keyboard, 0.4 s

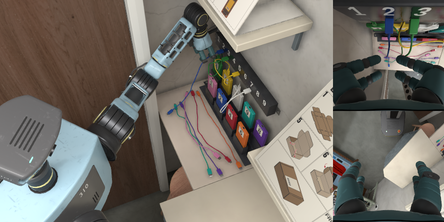R -128 675 122, 0 100 0, 49 0 87, 112, tips 19 -66 131, 19 66 131, -19 66 131, -19 -66 131. L 91 929 962, 15 98 11, 36 5 -93, 25, tips 19 21 109, 19 -21 109, -19 -21 109, -19 21 109. Base. Camera 1240, -5 80 60, 100 6 0

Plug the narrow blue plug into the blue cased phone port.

R> a1 L> a25 f13 s27 i12 e31 l1 x1
